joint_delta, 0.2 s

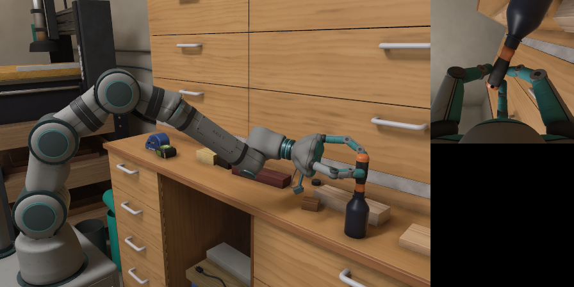R joints 26 18 27 84 -115 54 51, 658 -503 191, 29 -95 -11, 95 28 12, 31, tips 0 -33 178, 17 10 177, -19 12 177. Camera -204 -893 525, 64 71 -29, 73 -68 -2

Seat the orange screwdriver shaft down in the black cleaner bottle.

R500500501501501499500485t500506497i498497499m505496497
